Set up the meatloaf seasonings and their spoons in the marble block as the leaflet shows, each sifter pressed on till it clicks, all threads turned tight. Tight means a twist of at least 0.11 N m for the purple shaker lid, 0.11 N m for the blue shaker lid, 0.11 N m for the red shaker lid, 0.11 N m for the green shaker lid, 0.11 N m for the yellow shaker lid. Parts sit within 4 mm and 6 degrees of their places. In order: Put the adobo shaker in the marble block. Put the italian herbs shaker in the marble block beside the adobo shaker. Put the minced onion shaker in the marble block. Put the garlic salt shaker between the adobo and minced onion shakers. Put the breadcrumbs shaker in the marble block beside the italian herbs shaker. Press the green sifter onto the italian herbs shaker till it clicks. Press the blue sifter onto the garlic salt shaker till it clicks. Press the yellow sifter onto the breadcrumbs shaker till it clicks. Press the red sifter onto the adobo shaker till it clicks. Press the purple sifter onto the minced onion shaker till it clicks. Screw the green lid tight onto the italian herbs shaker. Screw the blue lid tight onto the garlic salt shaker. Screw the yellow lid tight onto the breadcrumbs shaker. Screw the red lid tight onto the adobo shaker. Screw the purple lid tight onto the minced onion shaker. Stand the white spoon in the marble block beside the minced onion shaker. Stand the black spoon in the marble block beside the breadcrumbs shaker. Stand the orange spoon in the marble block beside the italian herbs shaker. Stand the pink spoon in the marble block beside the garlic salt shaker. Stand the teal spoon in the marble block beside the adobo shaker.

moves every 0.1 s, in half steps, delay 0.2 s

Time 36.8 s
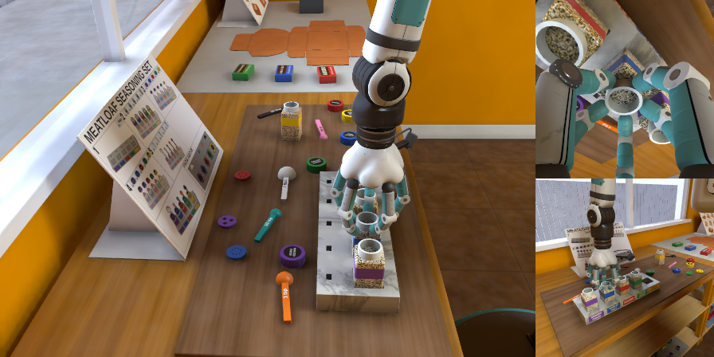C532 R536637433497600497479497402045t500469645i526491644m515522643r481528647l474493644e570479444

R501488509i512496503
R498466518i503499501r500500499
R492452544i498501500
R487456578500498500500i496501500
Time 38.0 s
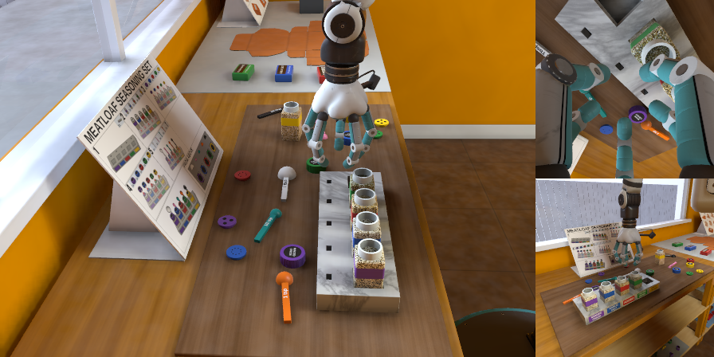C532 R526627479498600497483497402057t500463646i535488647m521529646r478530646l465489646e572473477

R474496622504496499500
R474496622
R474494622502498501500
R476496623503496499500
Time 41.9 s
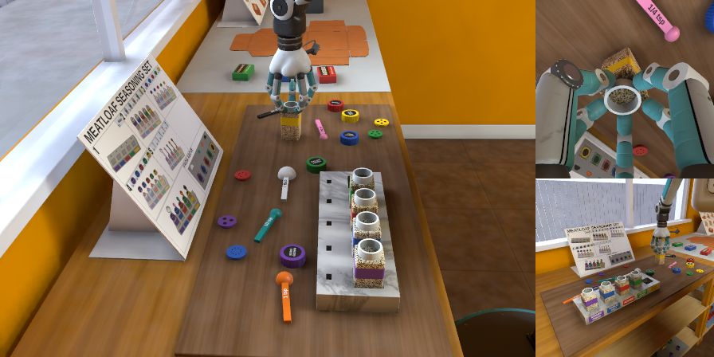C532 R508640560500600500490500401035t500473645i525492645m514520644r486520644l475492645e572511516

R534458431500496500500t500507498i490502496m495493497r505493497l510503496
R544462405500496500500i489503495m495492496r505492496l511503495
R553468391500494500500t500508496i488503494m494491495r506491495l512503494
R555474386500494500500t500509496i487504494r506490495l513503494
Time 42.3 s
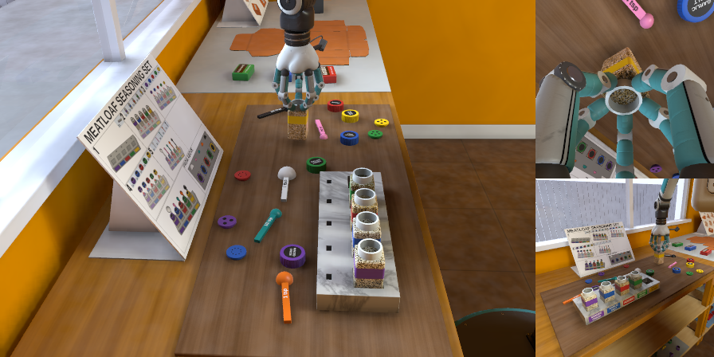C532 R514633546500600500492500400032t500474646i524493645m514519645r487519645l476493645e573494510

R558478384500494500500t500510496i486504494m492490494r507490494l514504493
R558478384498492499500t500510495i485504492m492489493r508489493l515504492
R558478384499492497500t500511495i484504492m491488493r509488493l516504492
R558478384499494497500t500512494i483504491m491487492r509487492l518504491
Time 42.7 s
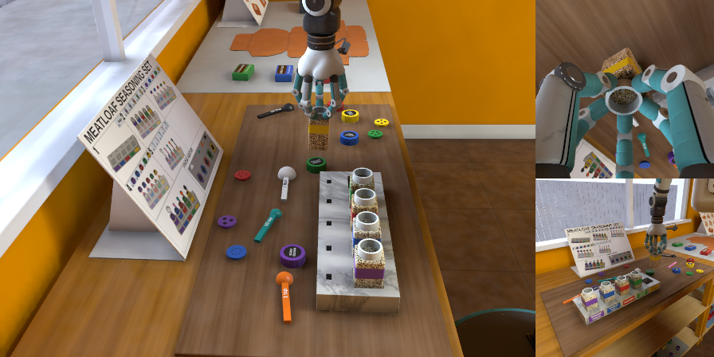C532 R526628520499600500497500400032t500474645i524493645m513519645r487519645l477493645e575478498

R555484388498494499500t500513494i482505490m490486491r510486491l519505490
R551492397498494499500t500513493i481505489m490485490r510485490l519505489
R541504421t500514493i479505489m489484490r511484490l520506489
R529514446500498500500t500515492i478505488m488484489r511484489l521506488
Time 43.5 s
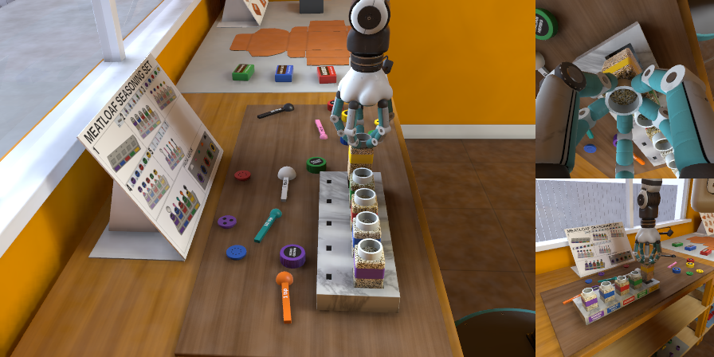C532 R541627488500600501503501400031t500474645i523493645m513518644r487518644l477493645e575469481

Rt500519490i474507484m486480486r514480486l526507484
Rt500520489i473507483m485479485r515479485l527508483
Rt500521488i472507482m485478484r515479484l528508482
R501500503i471508481m484478483r516478483l529508481
hold
R502498501
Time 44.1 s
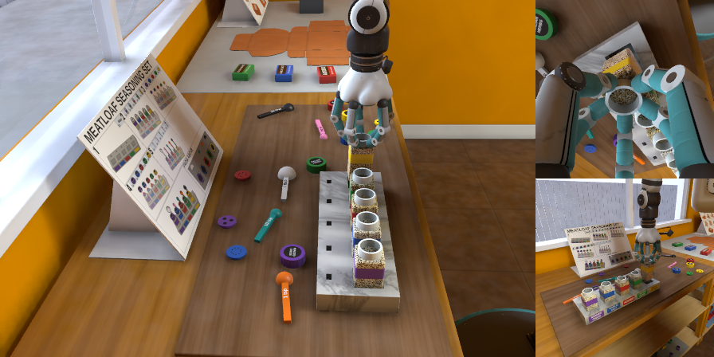C532 R541627488500600500503500400030t500474645i523493645m513518644r487518644l477493645e575469481

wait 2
R503510499499502497500
R501522498497504495500
R500528500
R502528501i470507481r515478483
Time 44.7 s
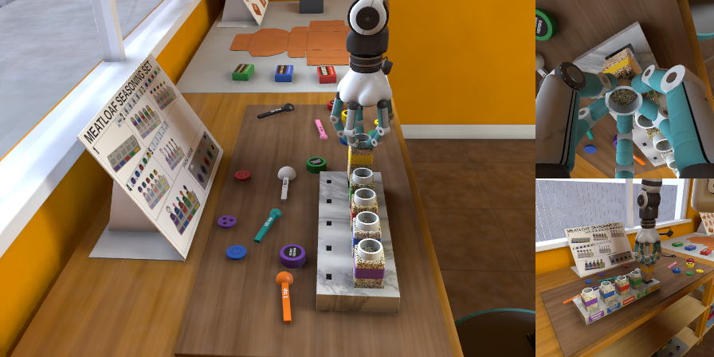C532 R541629488501600500502500400030t500475645i523493645m513518644r487518644l477493645e573471481

R504528501
R502524501
R502514501
hold
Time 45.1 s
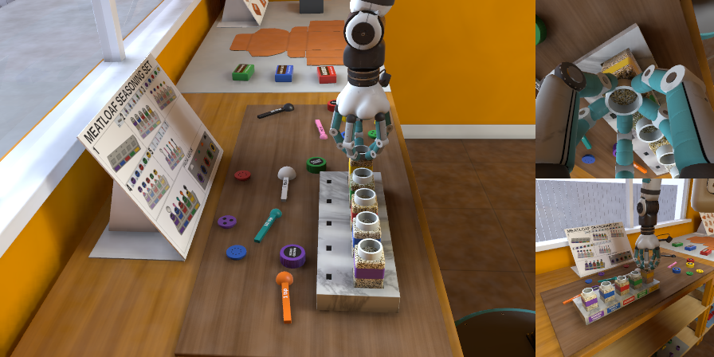C532 R541636488502600499501499400030t500475645i523493645m513518644r487518644l477492645e570477482

hold
hold
R502500501t500511495i484503492m492488493r508488493l516504492
Rt500499500i499500500m500499500r500499500l501500500
Ri501500500m500501500r500501500l499500500
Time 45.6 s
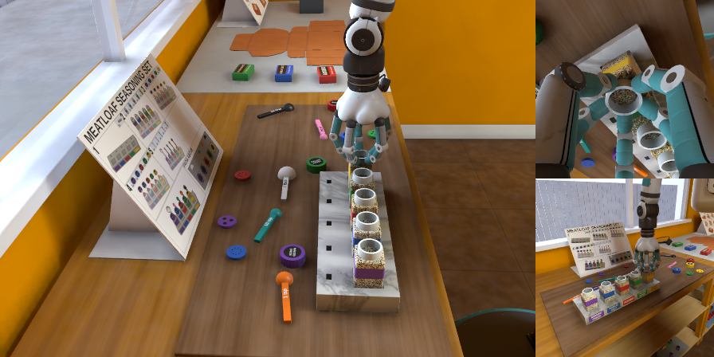C532 R541637488502600499501499400032t500474645i524493645m514518645r487518644l477492645e570477482

hold
Rt500500499m500500499r500500499l500500499
Rt500499500i500500499m500500499r499500500l499500500
Rt500495500i504498500m503504500r497504500l495498500
Rt500491501i508497501m506509501r493509501l491497501
Rt500493501i509496502m506509502r494509502l489496502
Rt500497501i505498501m504506502l494498501
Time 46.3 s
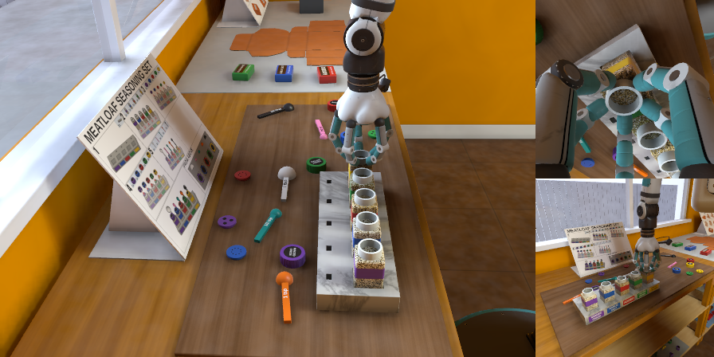C532 R541637488502600499501499400040t500469645i527492645m516522644r484521644l473491645e570477482

R503484503
R505460510
R511452535
R522464573
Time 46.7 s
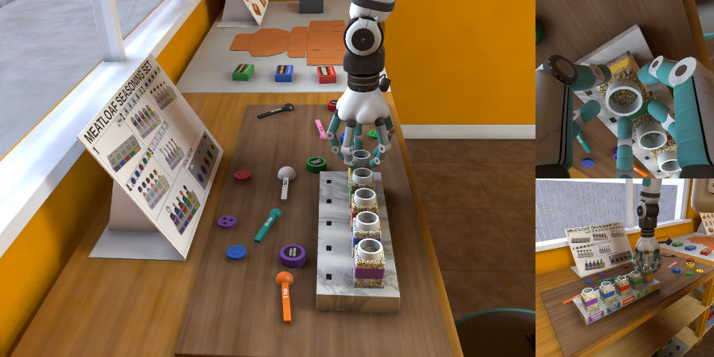C532 R541635489502600499501499400055t500465646i534489646m521529646r479529646l466489646e572474482

R531490601500500500500t500499500
R533518615
R535538617502498501500
R535544615501496503500
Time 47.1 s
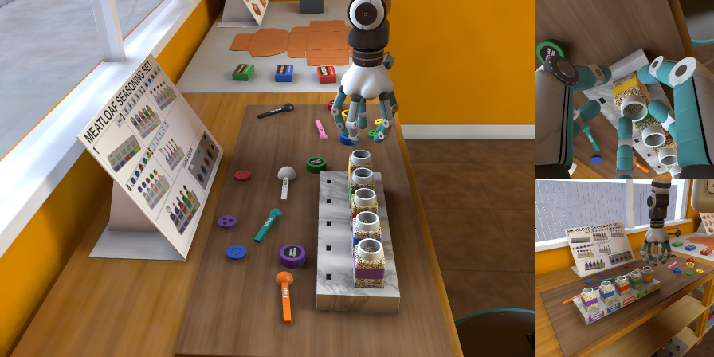C532 R546630505502600499501499400055t500464646i534489646m521529646r479529646l466489646e577472496

R533544615
R533546615
R535546611502498501500
R534542606
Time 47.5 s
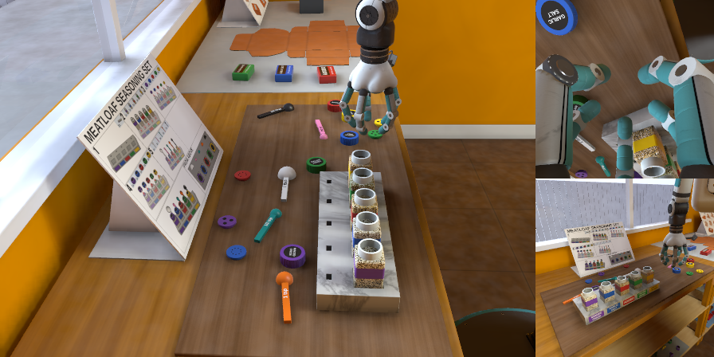C532 R554640531501600499503499400056t500464646i534489646m521529646r479529646l466489646e582483514

R528536592
R523528571
R514518545
R507506517
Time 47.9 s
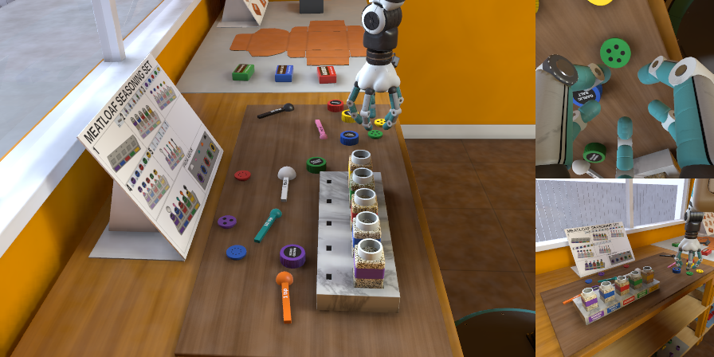C532 R560649553500600499504499400056t500464646i534489646m521529646r479529646l466489646e587493527

hold
hold
hold
hold
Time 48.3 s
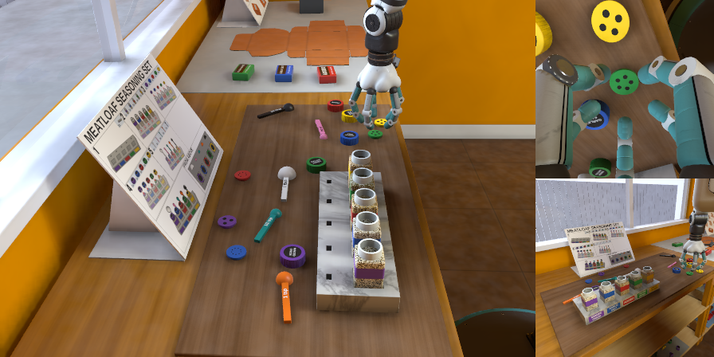C532 R562651557501600499504499400056t500464646i534489646m521529646r479529646l466489646e588494528

hold
hold
R501496496
hold
hold
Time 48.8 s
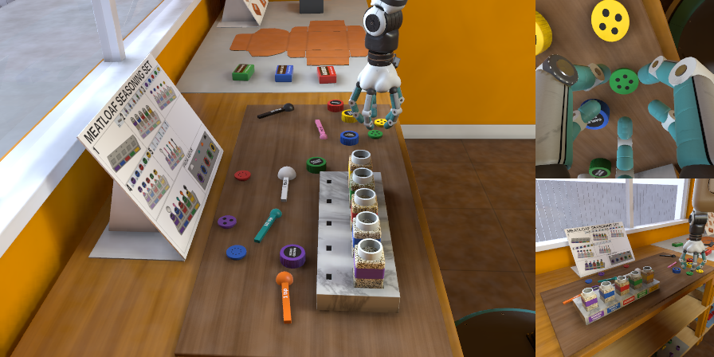C532 R562651557501600500504500400056t500464646i534489646m521529646r479529646l466489646e588494528

hold
R502520501501500503500
R502542501
R503546499
R503536499
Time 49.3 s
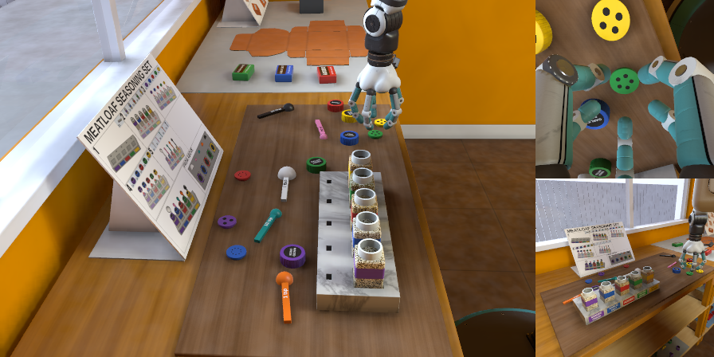C532 R561654557500600500504500400056t500464646i534489646m521529646r479529646l466489646e587498529

R503520499
hold
hold
Rt500503500i498501500m499498500r501498500l502501500
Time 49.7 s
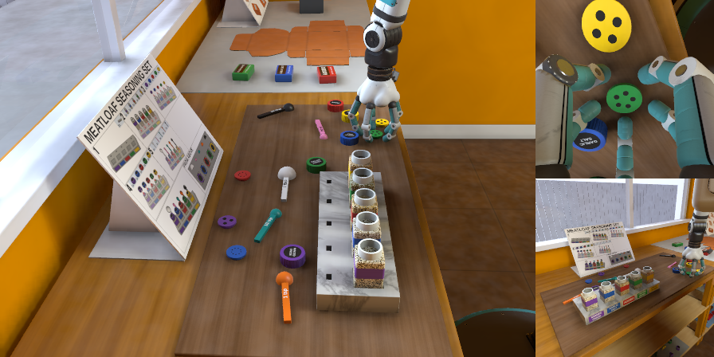C532 R561660557500600500504500400056t500464646i534489646m521529646r479529646l466489646e586502530

Rt500506500i495502500m497495500r503495500l506502500
Rt500510500i491503500m495492500r505492500l509503500
Rt500511500i490503500m494491500r506491500l510503500
Rt500504498i494502498m496495498r504494498l506502498
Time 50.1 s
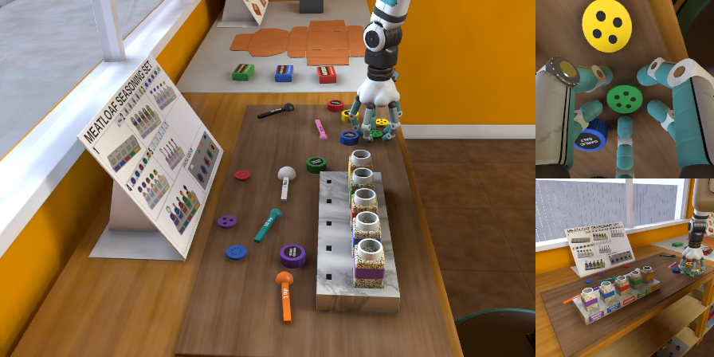C532 R561660557500600500504500400047t500469646i529491646m519526646r482526646l470490646e586502530

Rt500515492i479506489m487482489r513482489l521507489
Rt500524486i468510479m480473479r520473479l532510479
Rt500526485i466511476m479472477r521471476l534511476
R503494499t500524486i467511477m480473478r520472477l533511477
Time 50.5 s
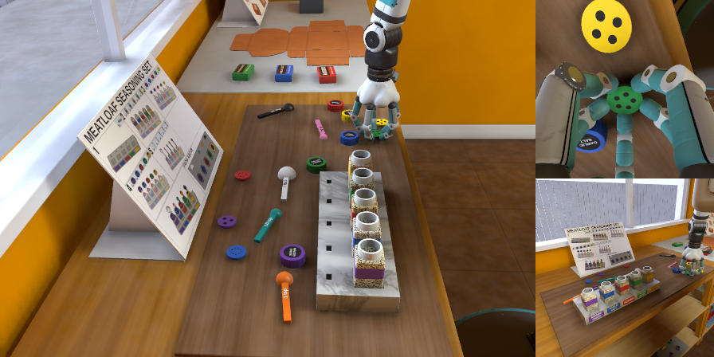C532 R561660557500600500504500400032t500476644i522493644m514519644r486519645l477493644e586503530

R503488497
R502470494
R499448489
R494432468
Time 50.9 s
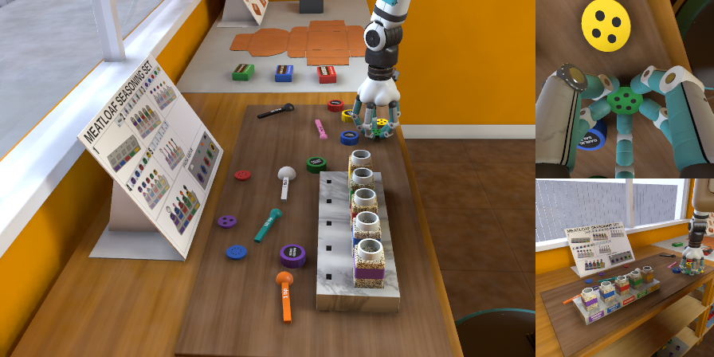C532 R562658557500600500504500400031t500477644i522493644m514519644r486519644l478493644e587500529

R486422436
R479426406
R474442388
R472458377
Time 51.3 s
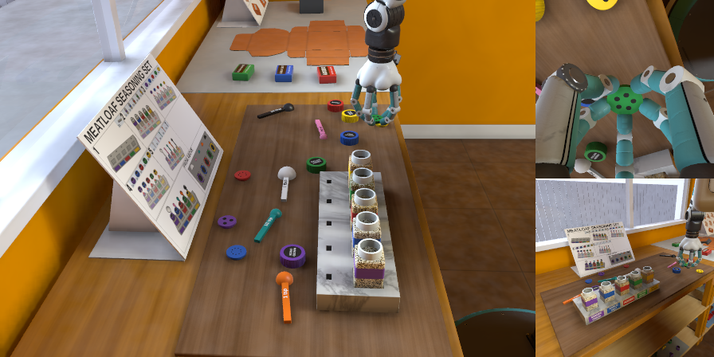C532 R558642544499600501504501400031t500477644i522493644m514519644r486519644l478493644e585484520

R471464372
R472468370
R474470371
R471470372
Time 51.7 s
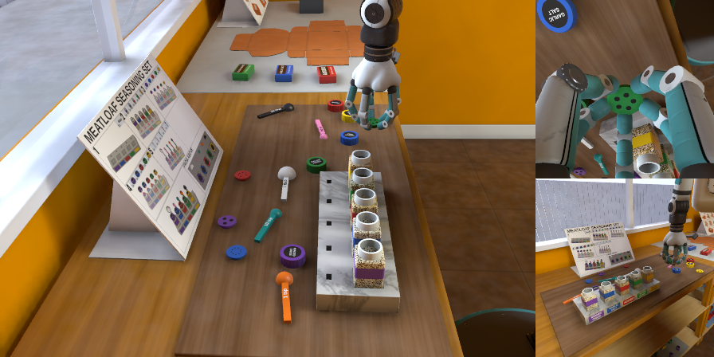C532 R551634516500600501504501400031t500477644i522493644m514519644r486519644l478493644e579474501

R469468372
R471472374
R472478377
R476490395
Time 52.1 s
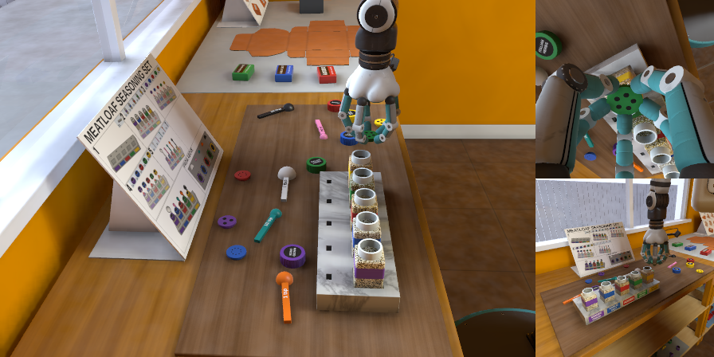C532 R544627488499600501504501400031t500477644i522493644m514519644r486519644l478493644e576468481

R482506422
R488512454
R496506482
hold
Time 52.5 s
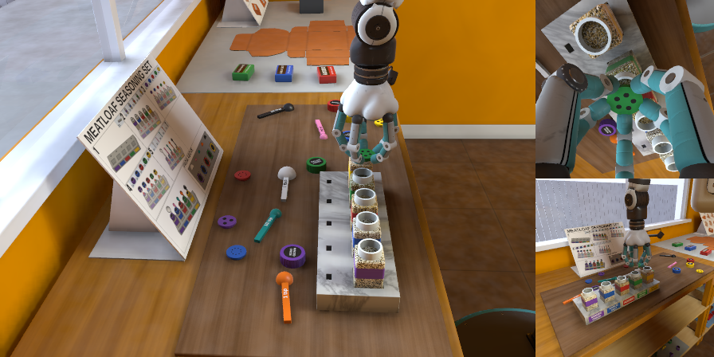C532 R540628470500600501504501400031t500477644i522493644m514519644r486519644l478493644e574469469

hold
hold
hold
R501500503
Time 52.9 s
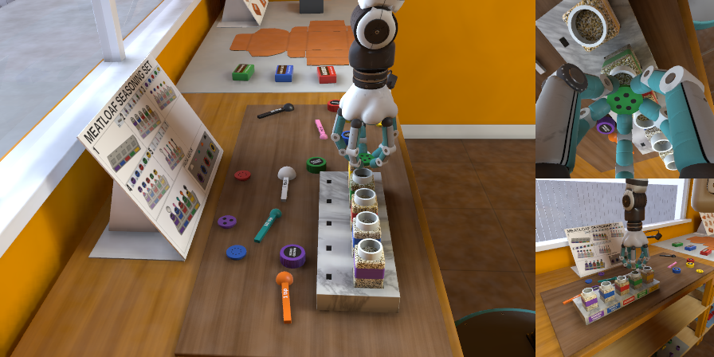C532 R540628470500600500504500400031t500477644i522493644m514519644r486519644l478493644e574469468

R501500504
Rm481472478r521472477l533509477
hold
hold
R501512503
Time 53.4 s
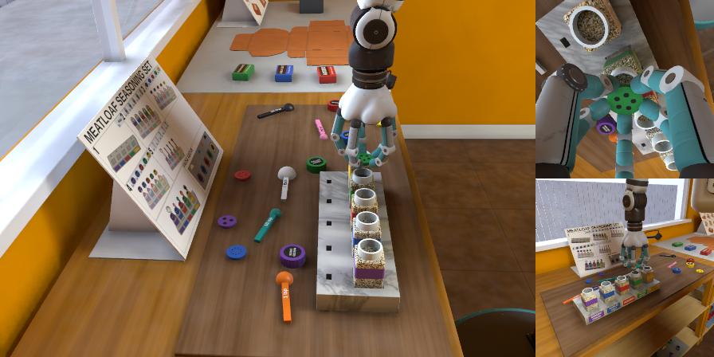C532 R540628470500600500504500400031t500477644i522493644m514519644r486519644l478493644e574469469

R501526504
R501532503
R504530501
R504524501
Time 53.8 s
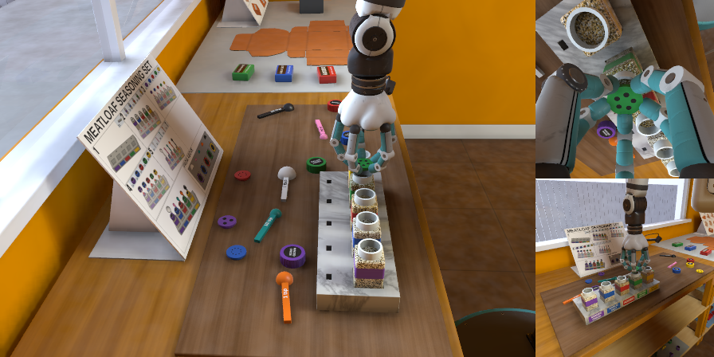C532 R539633470500600500504500400031t500477644i522493644m514519644r486519644l478493644e571473469

R501520503
R501520503
R502526501t500524486m480473477r520472477l532511477
R504528501
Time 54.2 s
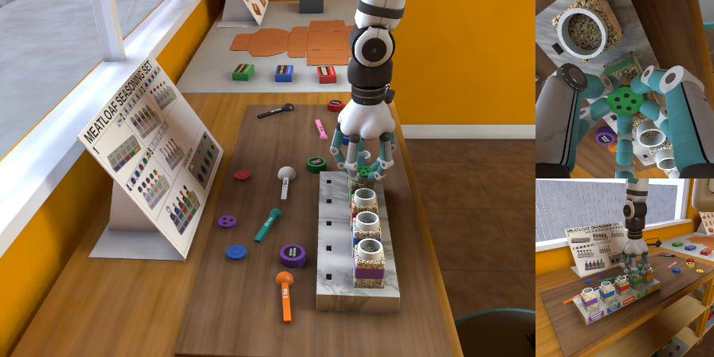C532 R539636470499600500504500400031t500477644i522493644m514519644r486519644l478493644e569476469

R503530503
hold
hold
R504518501
R504508501
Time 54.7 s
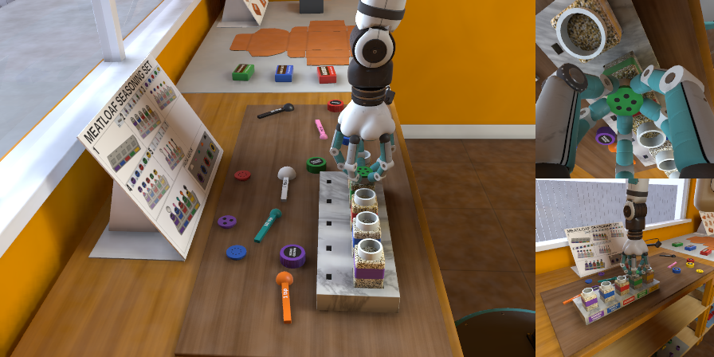C532 R539636470499600500504500400031t500477644i522493644m514519643r486519644l478493644e569476469

R503500503
R503492503
R504490501
R504490501
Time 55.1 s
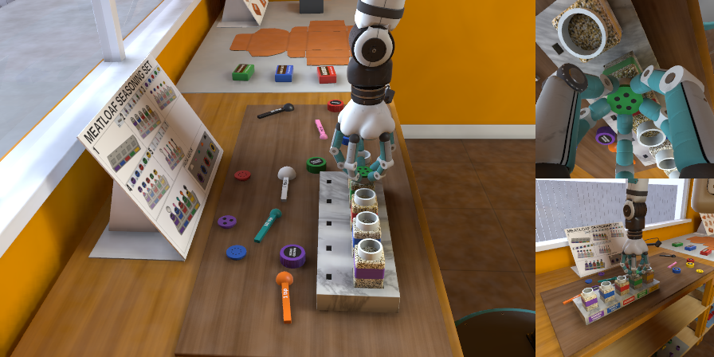C532 R539635471500600500504500400031t500477645i522493644m514519644r486519644l478493644e570475469

R502492501
hold
hold
hold
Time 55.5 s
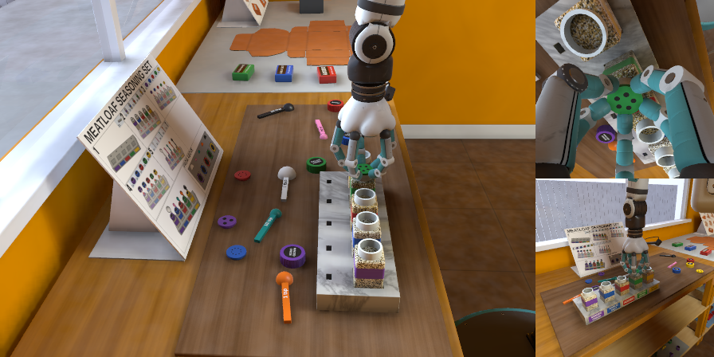C532 R539634470500600500504500400031t500477645i522493645m514519644r486519644l478493644e570474469

R502504501t500513494i482506491m489485491r511485491l518506491
R504508501t500501500i499500500m500499500r500499500l501500500
R504506501t500499500i501500500m500501500r500501500l500500499
Rl500500499
Rt500499499i500500499m500500499r500500499l500500499
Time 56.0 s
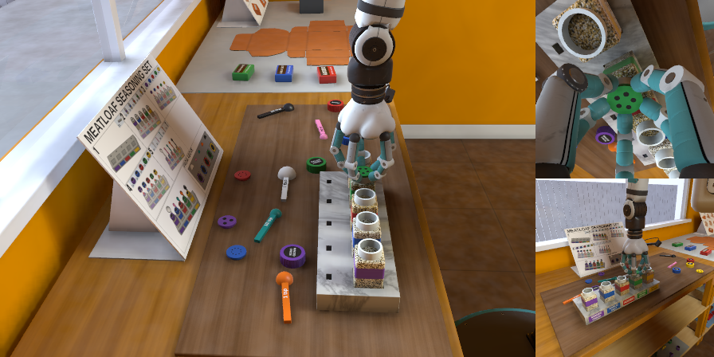C532 R540635470499600500504500400035t500475645i524492645m515521645r485521645l476492645e569475469

R501500503i500500499
Rt500495500i504498500m503503500r497503500l496499500
Rt500490501i509497501m506508501r494507501l491497501
Ri510497501m506509501r494508501l490497501
Rt500495501i506498501m503505501r496505501l494498501
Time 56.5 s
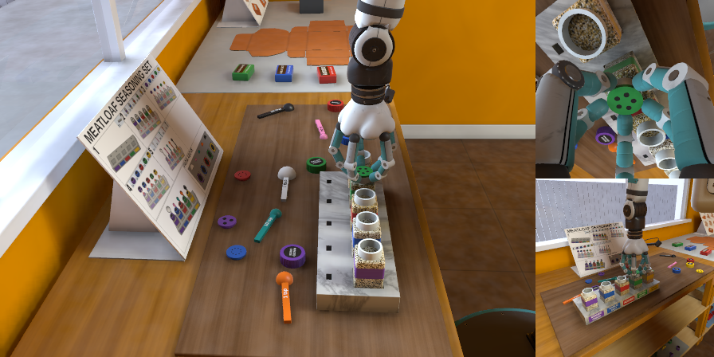C532 R540636470500600500504500400044t500470645i528491645m518524645r483524645l472491645e569475469

Rm501502501r499502501
R502496501l499500501
R496476499m500500501
R485456493
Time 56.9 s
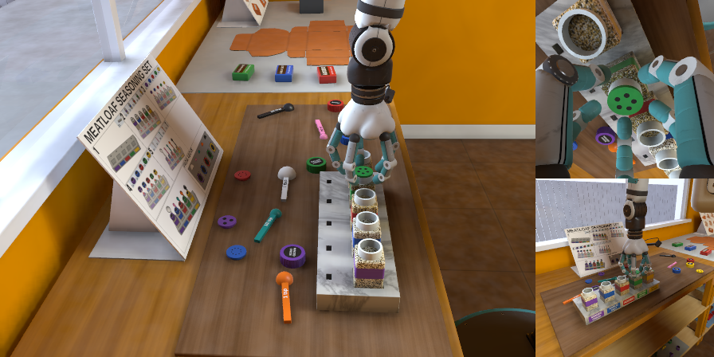C532 R540635470500600500504500400055t500465646i534489646m521529646r479529647l466489646e569475469

R455458478
R423476466
R403506457
R397530455
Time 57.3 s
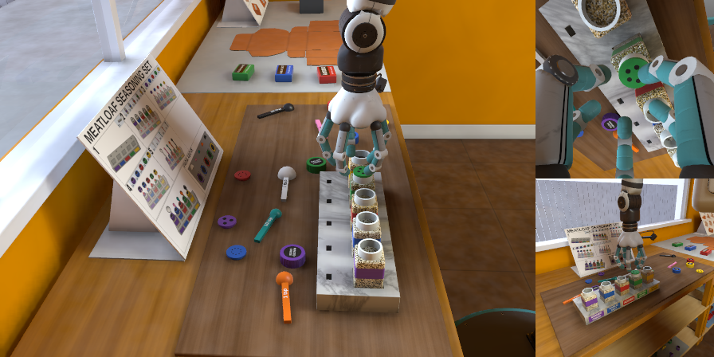C532 R530628466499600500504500400055t500465646i534489646m521529647r479529647l466489647e571472466

R398544453t500499500
R400546454
R401548456
R401546456
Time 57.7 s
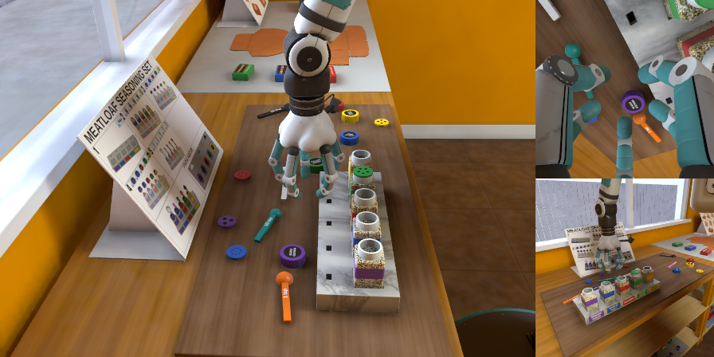C532 R506637456500600501504501400056t500464646i534489646m521529647r479529647l466489647e563489460

R408544459
R416540461499498502500
R430532470
R446524478
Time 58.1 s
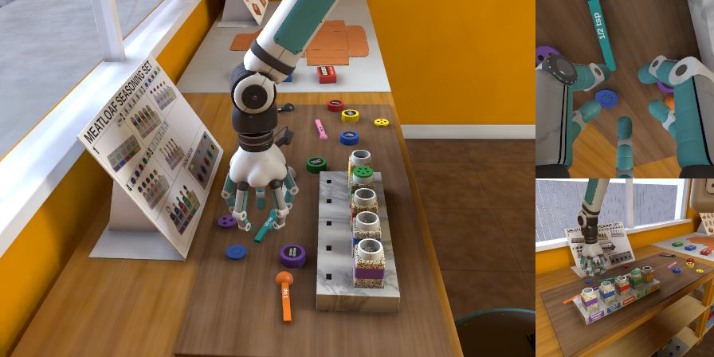C532 R486647446501600501505501400056t500464646i534489646m521529647r479529647l466489647e557512455

R470512488
R491504497
hold
hold
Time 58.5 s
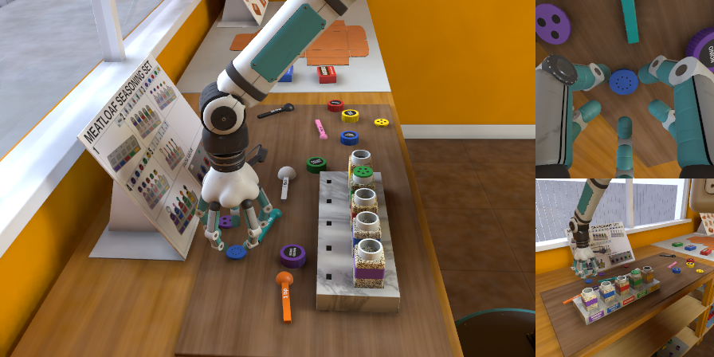C532 R478650443500600501505501400056t500464646i534489646m521529647r479529647l466489647e557523454

R501518503
R502540501
R502546501
R500536500
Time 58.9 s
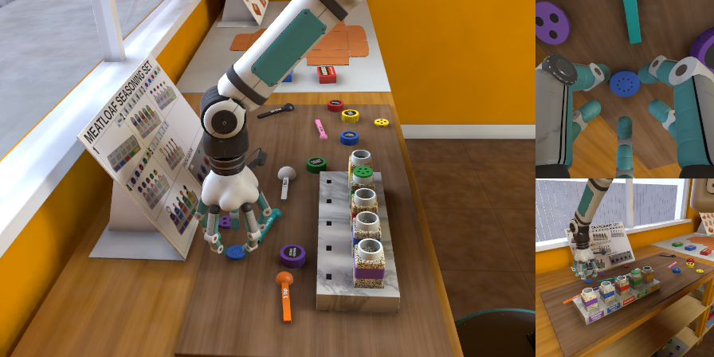C532 R478655443500600500505500400056t500464646i534489646m521529647r479529647l466489647e557528454

R501520503
hold
Rr499501500
R503502503500502500500
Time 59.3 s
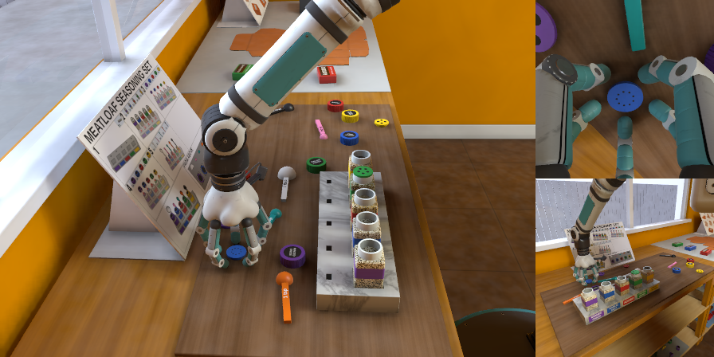C532 R477660443500600500505500400056t500464646i534489646m521529646r480529646l466489646e557534454

Rl500499500
R506502502500500500500
hold
hold
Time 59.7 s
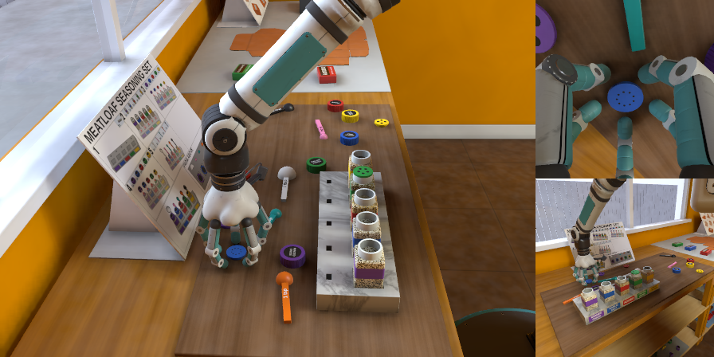C532 R477660443500600500504500400056t500464646i534489646m522529646r479529646l466489646e557534454

R503502503t500501500m499500500r501499500l501500500
Rt500504500i496501500m497497500r503496500l505501500
Rt500508500i493502500m495494500r505493500l508502500
Rt500510500i490503500m493491500r506491500l510503500
Rt500508500m495493500r504494500
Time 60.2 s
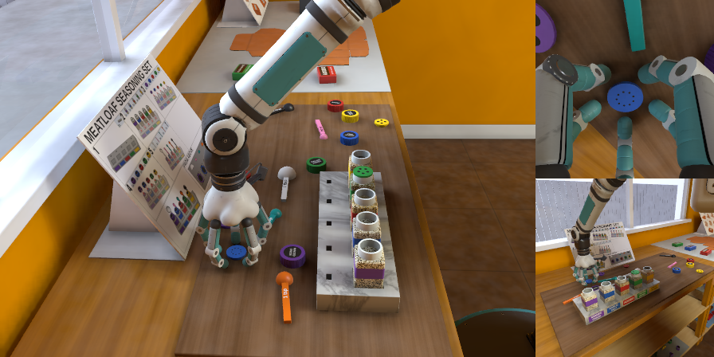C532 R477660443500600500504500400052t500466646i532489646m520528646r480527646l468490646e557534454

Rt500510496i486505494m491488494r509488494l515505494
Rt500520490i473509484m483477484r517476484l528509484
Rt500526484i466511475m478470475r522470474l535511475
Rm479472476r521471476l533511476
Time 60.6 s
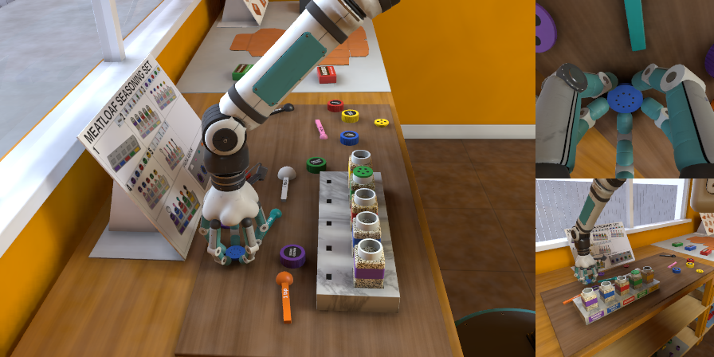C532 R477660443500600500504500400033t500476645i523492645m515520645r486520646l477492646e557535454

R504492501i467511477r521472476
R506482500m480472477
R517464499t500524485
R537452498
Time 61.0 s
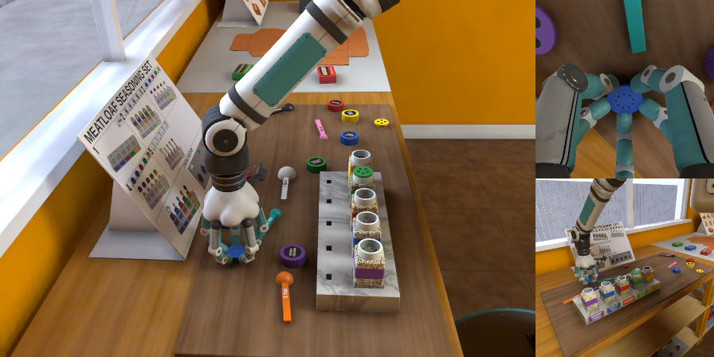C532 R477659443500600500504500400031t500477645i522493645m514519645r486519645l478492645e557532454

R557446494
R573448491
R584446490
R597442488
